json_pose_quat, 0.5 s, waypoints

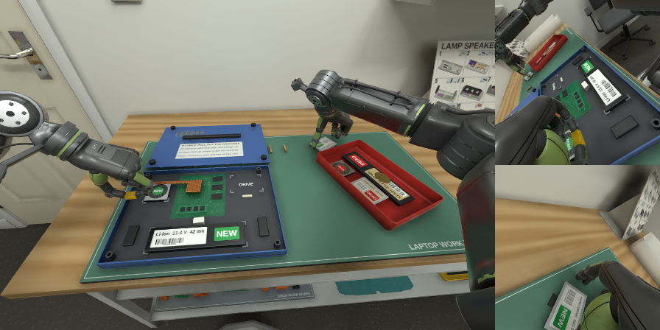R 606 -330 817, 0 1 -100, 45 -89 -1, 93, tips 15 -7 124, 24 101 126, 7 101 125, -10 41 66, -21 40 59. L 406 204 854, 0 -1 -100, 5 100 -1, 10, tips 17 -29 107, 18 -63 108, 6 -45 63, -10 -43 55, -22 -42 50. Base. Head -7 43. Camera 105 -10 1203, 72 -9 -68, -12 -99 0
{"right": {"position": [0.606, -0.330, 0.817], "rotation": [0.003, -0.973, -0.231, 0.000], "gripper": 0.093, "thumb": [0.015, -0.007, 0.124], "index": [0.024, 0.101, 0.126], "middle": [0.007, 0.101, 0.125], "ring": [-0.010, 0.041, 0.066], "little": [-0.021, 0.040, 0.059]}, "left": {"position": [0.406, 0.204, 0.854], "rotation": [0.002, 0.023, 1.000, -0.005], "gripper": 0.010, "thumb": [0.017, -0.029, 0.107], "index": [0.018, -0.063, 0.108], "middle": [0.006, -0.045, 0.063], "ring": [-0.010, -0.043, 0.055], "little": [-0.022, -0.042, 0.050]}, "base": [0.000, 0.000, 0.000], "head": [-0.124, 0.751]}

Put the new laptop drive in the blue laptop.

{"right": {"position": [0.605, -0.330, 0.804], "rotation": [0.002, -0.972, -0.235, -0.006], "gripper": 0.083, "thumb": [0.015, -0.001, 0.124], "index": [0.024, 0.097, 0.126], "middle": [0.007, 0.095, 0.126]}, "left": {"position": [0.405, 0.203, 0.854], "rotation": [0.001, 0.027, 1.000, -0.001], "gripper": 0.000, "thumb": [0.016, -0.037, 0.103], "index": [0.020, -0.053, 0.103], "little": [-0.022, -0.042, 0.051]}, "base": [0.000, 0.001, 0.000], "head": [-0.133, 0.747]}
